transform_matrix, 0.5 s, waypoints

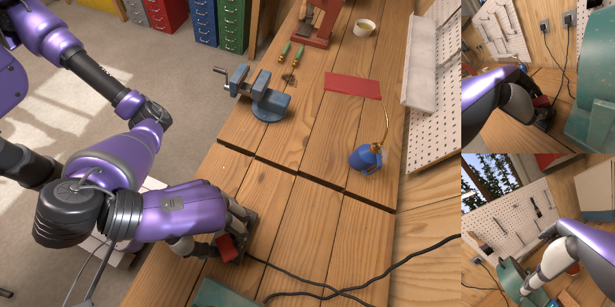R 788 -255 412, 73 50 -47, 59 -81 6, 168, tips 26 -19 216, 37 182 218, 7 183 219, -22 184 213, -49 181 180. L 873 66 119, 42 -9 -90, -62 -76 -21, 35, tips 26 -51 217, 37 -112 219, 7 -111 219, -22 -106 213, -49 -110 191. Camera 903 43 681, -20 42 -89, 91 42 -1
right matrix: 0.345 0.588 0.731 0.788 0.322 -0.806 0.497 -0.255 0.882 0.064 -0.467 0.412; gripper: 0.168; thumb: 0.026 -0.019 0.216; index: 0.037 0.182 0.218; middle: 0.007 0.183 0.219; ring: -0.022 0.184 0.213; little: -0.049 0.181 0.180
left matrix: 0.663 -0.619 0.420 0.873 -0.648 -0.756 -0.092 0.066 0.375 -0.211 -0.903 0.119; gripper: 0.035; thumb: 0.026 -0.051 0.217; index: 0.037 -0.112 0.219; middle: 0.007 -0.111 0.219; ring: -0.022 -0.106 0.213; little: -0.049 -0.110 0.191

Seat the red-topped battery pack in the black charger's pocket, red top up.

right matrix: 0.344 0.588 0.732 0.788 0.322 -0.806 0.497 -0.255 0.882 0.065 -0.466 0.412
left matrix: 0.496 -0.780 0.382 0.873 -0.783 -0.592 -0.191 0.076 0.375 -0.204 -0.904 0.164; gripper: 0.020; thumb: 0.029 -0.077 0.210; index: 0.036 -0.097 0.215; middle: 0.007 -0.104 0.216
